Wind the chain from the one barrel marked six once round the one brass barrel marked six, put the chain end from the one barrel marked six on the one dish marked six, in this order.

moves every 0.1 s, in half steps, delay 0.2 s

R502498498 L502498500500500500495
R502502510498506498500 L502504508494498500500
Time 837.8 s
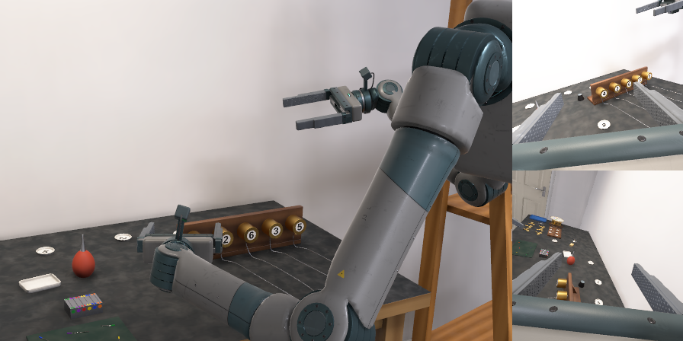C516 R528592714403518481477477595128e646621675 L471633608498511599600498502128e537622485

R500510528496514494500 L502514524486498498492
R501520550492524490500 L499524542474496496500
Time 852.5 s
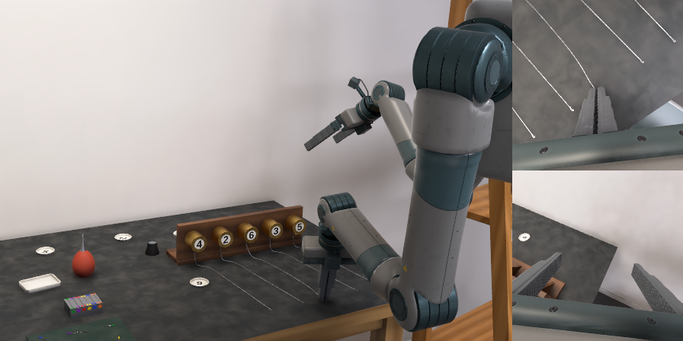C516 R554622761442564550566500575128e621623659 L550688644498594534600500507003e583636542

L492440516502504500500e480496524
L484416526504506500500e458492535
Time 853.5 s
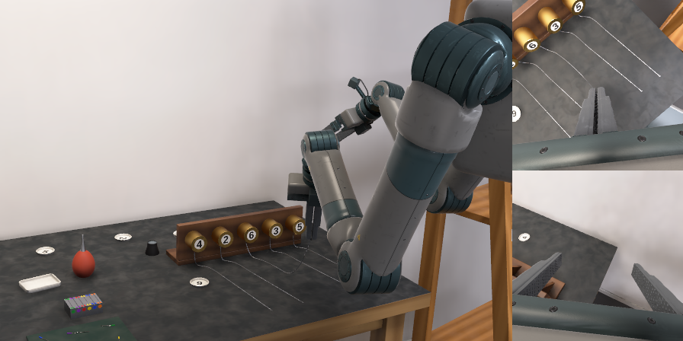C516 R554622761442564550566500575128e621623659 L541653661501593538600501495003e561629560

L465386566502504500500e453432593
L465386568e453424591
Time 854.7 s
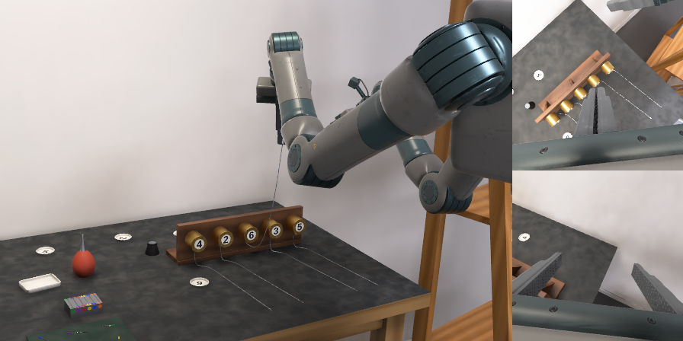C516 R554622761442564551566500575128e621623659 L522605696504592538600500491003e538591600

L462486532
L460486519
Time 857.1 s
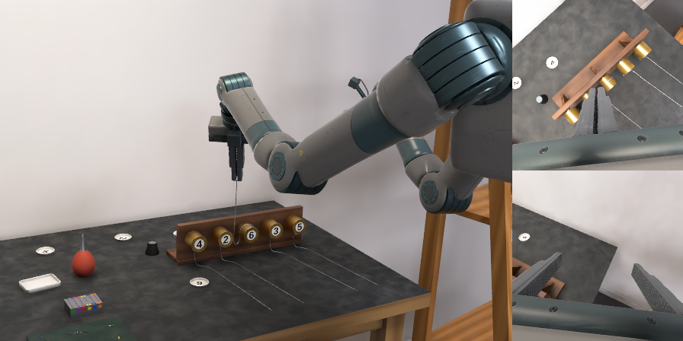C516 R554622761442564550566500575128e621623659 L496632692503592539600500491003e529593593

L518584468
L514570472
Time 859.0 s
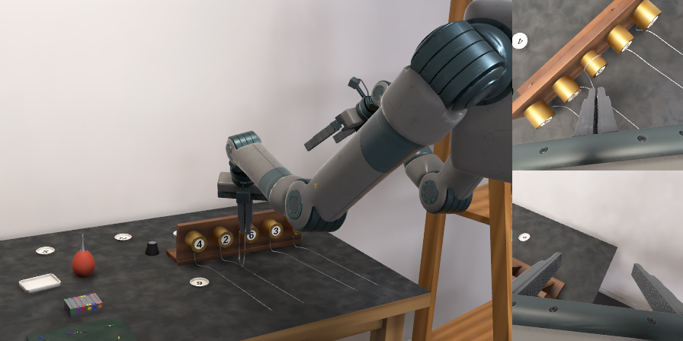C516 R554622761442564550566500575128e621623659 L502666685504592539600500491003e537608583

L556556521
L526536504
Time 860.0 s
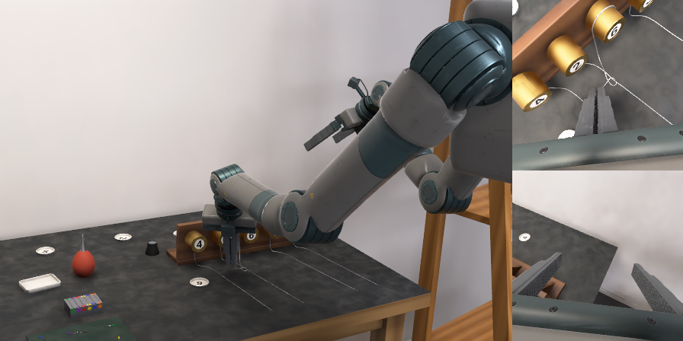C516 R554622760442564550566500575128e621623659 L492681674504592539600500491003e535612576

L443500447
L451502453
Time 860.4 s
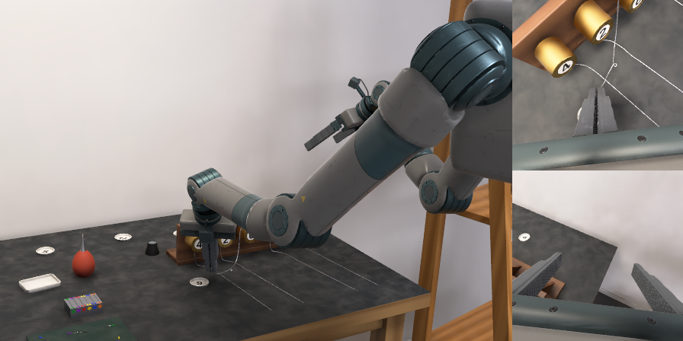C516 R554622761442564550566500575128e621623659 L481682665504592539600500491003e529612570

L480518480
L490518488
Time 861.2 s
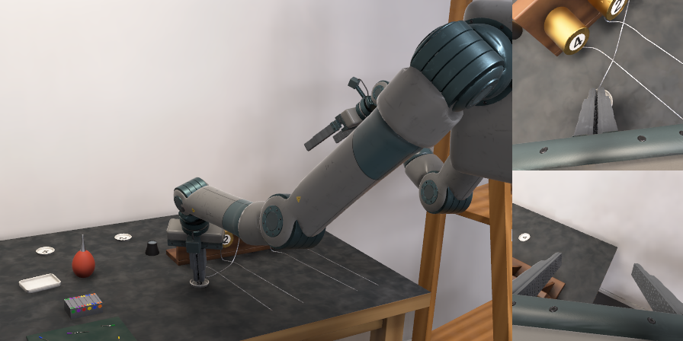C516 R554622761442564550566500575128e621623659 L475686660504592539600500491003e526612567

L502496496
L500480496
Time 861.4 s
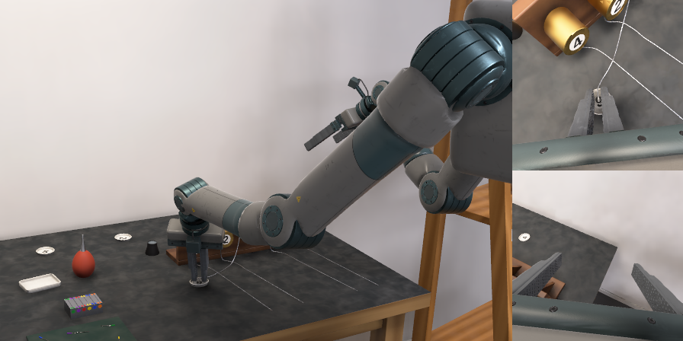C516 R554622761442564551566500575128e621623659 L475686660504592539600500491012e526612567

L500458492500500500524e490498488
L498426478500496500500
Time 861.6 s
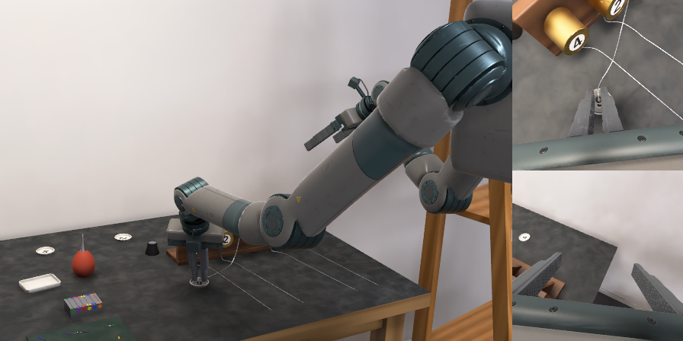C516 R554622761442564550566500575128e621623659 L475686660504592539600500491012e526612567

L497404460500492500540
L497392442502486500534
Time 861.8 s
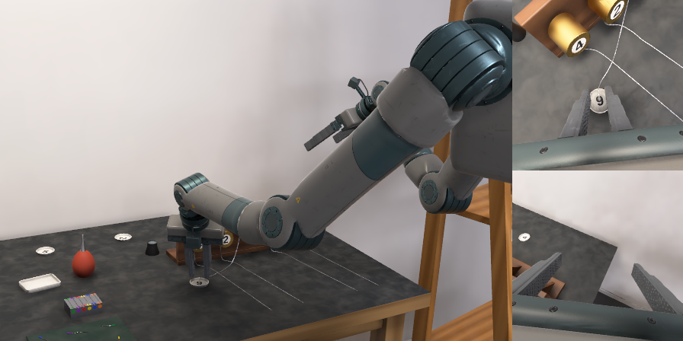C516 R554622761442564550566500575128e621623659 L475682659503592539600500491036e526612566

L495392430502484500526
L495406430500482498500
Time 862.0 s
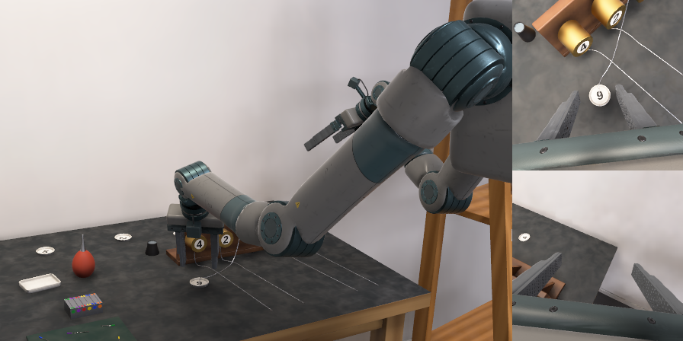C516 R554622761442564550566500575128e621623659 L474671654501592539600501495070e525615560

L495422438500484498509
L497442454500488498500e488502474
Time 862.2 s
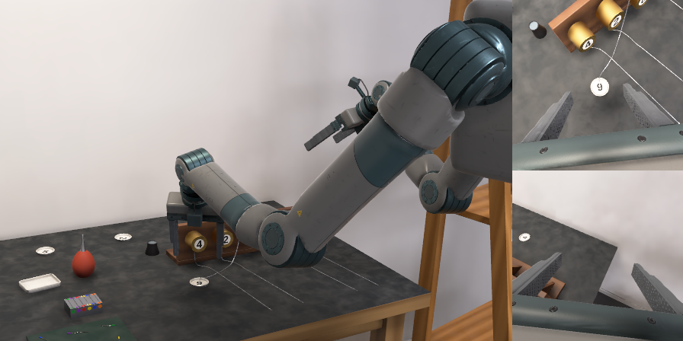C516 R554622760442564550566500575128e621623659 L474664650499592540600501499091e526616557

L498460468
L498476480498496500500
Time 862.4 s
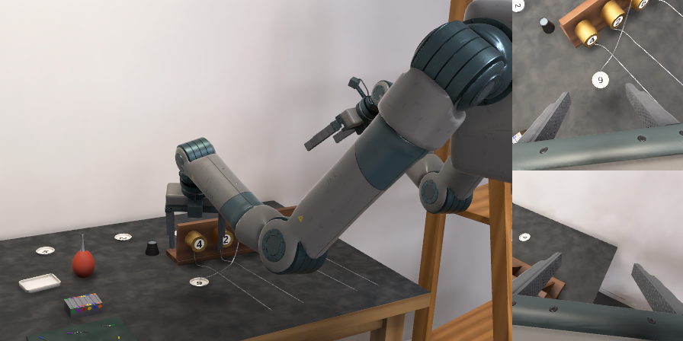C516 R554622760442564550566500575128e621623659 L474657645498592540600500504100e526618553

hold
hold
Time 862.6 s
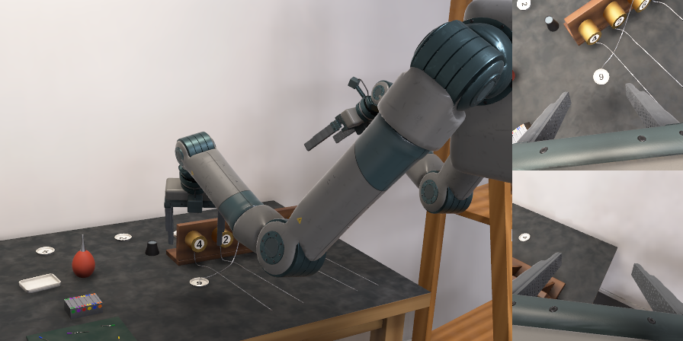C516 R554622761442564550566500575128e621623659 L473654642497592540600500506100e525618551

hold
hold
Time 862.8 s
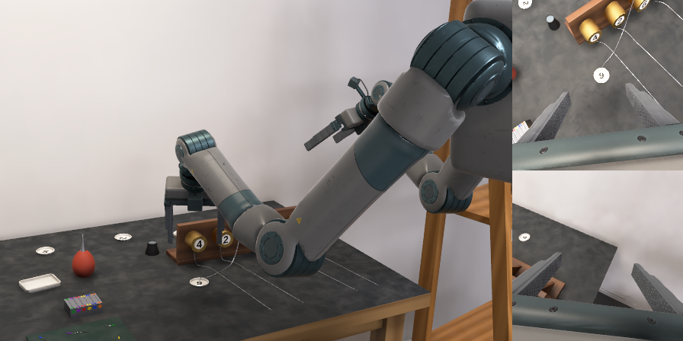C516 R554622761442564551566500575128e621623659 L473653641497592539600501507100e524618550

hold
hold
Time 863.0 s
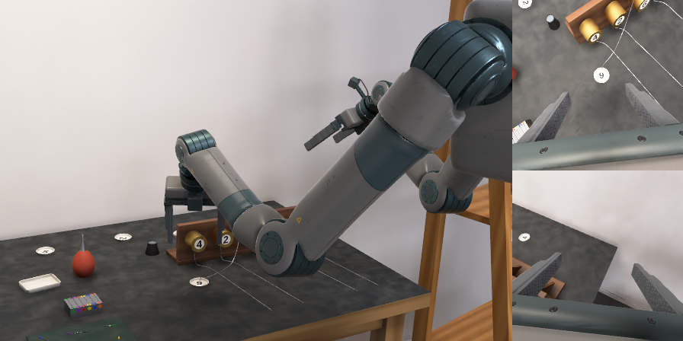C516 R554622761442564551566500575128e621623659 L473653641497592539600501507100e524618550

hold
hold
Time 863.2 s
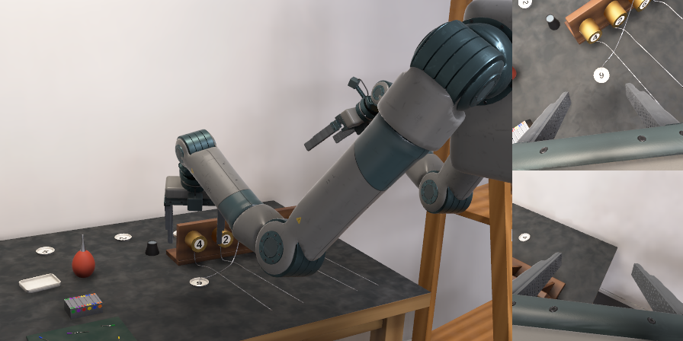C516 R554622761442564551566500575128e621623659 L473653641497592539600500507100e524618550

hold
hold
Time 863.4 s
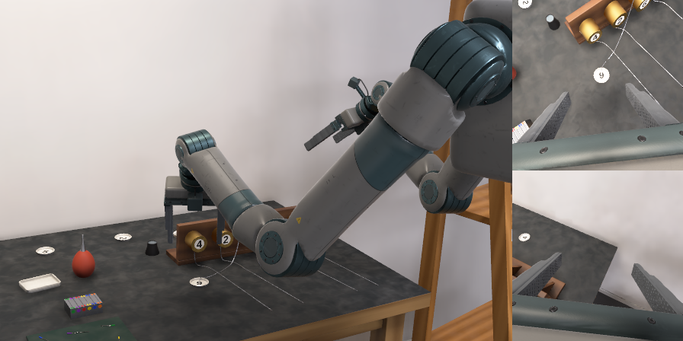C516 R554622760442564551566500575128e621623659 L473653641497592539600500507100e524618550

hold
hold
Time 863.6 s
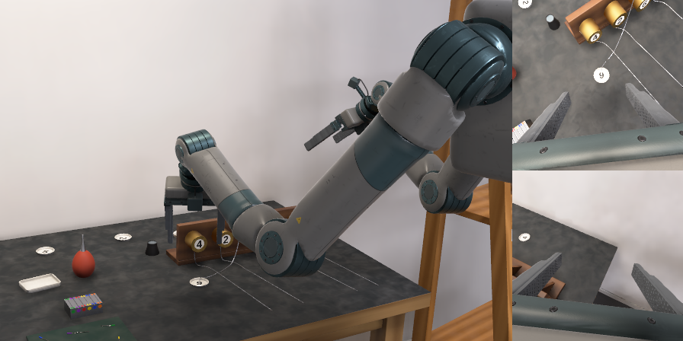C516 R554622760442564551566500575128e621623659 L473653641497592539600500507100e524618550

done
